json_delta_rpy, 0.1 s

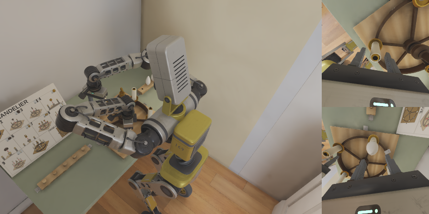R 431 124 222, 0 1 -100, 94 34 1, 56. L 241 95 137, 0 0 -100, 73 -69 0, 56. Base. Camera -284 627 1147, 36 -57 -74, -79 -61 8

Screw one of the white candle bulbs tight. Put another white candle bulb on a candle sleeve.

{"right": {"position": {"x": 10.0, "y": -21.9, "z": 5.2}}, "left": {"position": {"x": 0.8, "y": 0.5, "z": 13.0}, "rotation": {"roll": -0.1, "pitch": 0.0, "yaw": 0.5}}}
